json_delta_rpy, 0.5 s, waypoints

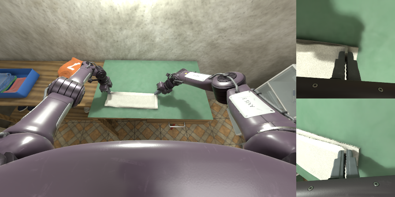R 586 -63 29, 1 58 -82, 8 -81 -57, 3. L 597 305 30, -6 0 -100, 100 -1 -6, 3. Base. Head 0 60. Camera 125 0 760, 49 0 -87, 0 -100 0

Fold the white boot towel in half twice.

{"right": {"position": {"x": 0.0, "y": 2.0, "z": 2.0}, "rotation": {"roll": -0.1, "pitch": 0.0, "yaw": 0.3}, "grip": 0.14}, "left": {"position": {"x": 10.0, "y": 2.0, "z": 2.0}, "rotation": {"roll": 0.0, "pitch": -5.3, "yaw": 0.0}, "grip": 0.31}, "base": {"forward": 0.2, "left": -0.6, "turn_left": 0.0}, "head": {"pan": 0.1, "tilt": 0.0}}
